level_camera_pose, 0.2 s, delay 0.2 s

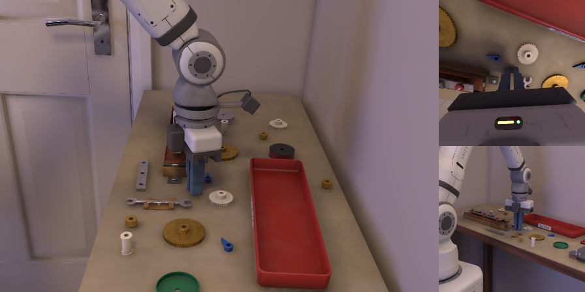R -21 430 671, 0 100 0, 35 0 -94, 7. Base. Camera 444, 2 47 89, 100 -5 0
R495607418500600500535500406007 B500500500

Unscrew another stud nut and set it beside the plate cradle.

R495607418500600500533500406022
